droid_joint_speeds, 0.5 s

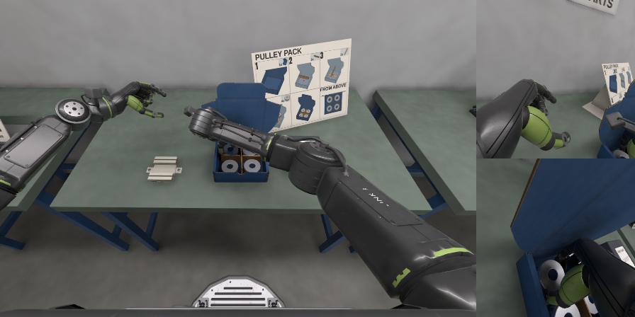R joints 67 -8 -80 53 29 -96 105, 574 28 35, 0 0 -100, 70 -71 -1, 35, tips 16 12 124, 15 80 125, 6 45 63, -10 43 56, -22 42 51. L joints 48 55 -45 82 113 -29 -1, 621 246 196, 23 -77 -60, -94 -1 -35, 39, tips 15 -9 124, 15 -84 125, 6 -43 74, -10 -40 66, -21 -39 60. Torso joints 437. Base. Head 0 52. Camera 99 3 580, 62 0 -78, 0 -100 0

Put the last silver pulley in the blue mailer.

[0.00, 0.01, 0.00, 0.01, 0.00, 0.00, 0.00, 0.57, 0.000, -0.017, 0.000, -0.001, 0.018, 0.000, 0.000, 0.000, 0.000, 0.000, 0.000, 0.000, 0.000, 0.000, 0.000, 0.00, 0.00, 0.00, 0.00, 0.00, 0.00, 0.00, 0.59, 0.000, 0.000, 0.000, 0.000, 0.000, 0.000, 0.000, 0.000, 0.000, 0.000, 0.000, 0.000, 0.000, 0.000, 0.000, 0.000, 0.000, 0.000, 0.000, 0.00, 0.00]
